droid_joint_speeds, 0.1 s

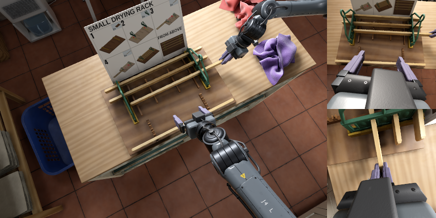R joints 30 16 -46 80 -59 -44 44, 496 -4 930, 21 37 -91, 87 -49 0, 11. L joints 76 86 -103 116 -24 -8 73, 484 366 1090, 57 -32 -76, -57 -82 -9, 94. Torso joints 762. Base. Camera 451 585 1880, 15 -23 -96, -83 -56 0

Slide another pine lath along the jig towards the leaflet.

[0.09, -0.14, -0.05, -0.19, 0.06, -0.02, -0.05, 1.00, 0.00, 0.00, 0.00, 0.01, 0.01, 0.00, 0.00, 0.00, 0.000, 0.000, 0.000, 0.00]
